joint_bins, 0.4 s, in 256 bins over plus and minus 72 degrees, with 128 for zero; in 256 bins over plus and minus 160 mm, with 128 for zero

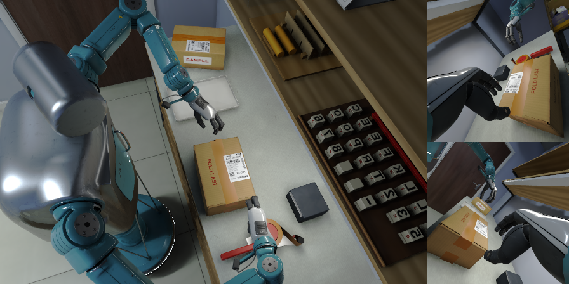R joints 55 53 -51 78 131 -66 -78, 505 -223 208, 7 50 -87, 15 85 50, 52, tips 15 13 124, 21 80 126, 4 81 126. L joints 109 54 -119 128 43 -31 58, 443 112 224, 16 -17 -97, -70 68 -23, 41, tips 15 -19 124, 21 -75 125, 4 -75 125. Torso joints 367. Base. Camera 292 -455 1161, 14 47 -87, 98 -22 4

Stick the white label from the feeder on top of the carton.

127 129 128 129 128 128 128 138 128 128 128 128 128 128 128 128 128 128 128 128 128 128 128 128 110 128 128 128 128 128 128 128 128 128 128 128 128 128
